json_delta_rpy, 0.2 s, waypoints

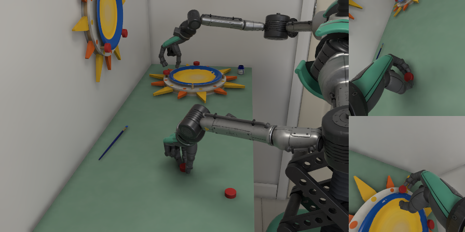R 724 -155 91, 0 -1 -100, 100 -6 0, 43, tips 14 17 124, 24 76 125, 7 76 125, -10 40 66, -21 39 60. L 392 384 14, 0 0 -100, -73 68 0, 22, tips 16 -29 124, 24 -66 125, 6 -67 125, -10 -40 62, -21 -40 56. Base. Camera 18 1131 603, 42 -78 -46, -89 -46 -3

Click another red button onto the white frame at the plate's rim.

{"right": {"position": {"x": 0.5, "y": -0.2, "z": -0.9}, "rotation": {"roll": 0.0, "pitch": -0.3, "yaw": 0.4}, "grip": 0.46, "thumb": {"thumb_x": 0.1, "thumb_y": 0.0, "thumb_z": 0.0}, "index": {"index_x": -0.2, "index_y": 0.6, "index_z": -0.2}, "middle": {"middle_x": 0.1, "middle_y": 0.6, "middle_z": -0.1}, "ring": {"ring_x": -0.1, "ring_y": 0.1, "ring_z": -0.6}, "little": {"little_x": 0.3, "little_y": 0.1, "little_z": -0.5}}, "left": {"position": {"x": 0.4, "y": 0.6, "z": -1.0}, "rotation": {"roll": 0.1, "pitch": 0.2, "yaw": 0.0}, "grip": 0.07, "thumb": {"thumb_x": 0.6, "thumb_y": -14.5, "thumb_z": -4.0}, "index": {"index_x": -1.1, "index_y": 7.9, "index_z": -2.0}, "middle": {"middle_x": -0.6, "middle_y": 9.5, "middle_z": -3.0}, "ring": {"ring_x": 0.0, "ring_y": -0.5, "ring_z": -2.9}, "little": {"little_x": 0.7, "little_y": -0.5, "little_z": -1.2}}, "base": {"forward": -0.1, "left": 0.3, "turn_left": 0.0}}
